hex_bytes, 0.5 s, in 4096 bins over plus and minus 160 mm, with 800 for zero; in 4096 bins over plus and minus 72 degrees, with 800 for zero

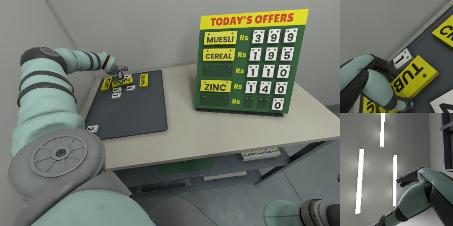R 223 166 12, -25 -89 39, 73 -44 -52, 81, tips 13 -10 103, 18 89 104, 3 90 105. L -338 455 673, -1 100 1, 24 1 -97, 46, tips 13 -8 105, 18 -67 105, 3 -67 106. Base. Head 39 42. Camera 482, -8 76 65, 99 10 0

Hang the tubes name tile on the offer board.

800800800800800800000800800800800800800800800800A009D85FF7878E364CA7080D71A7D87FD8A87E37FF84F7E3800800800800800
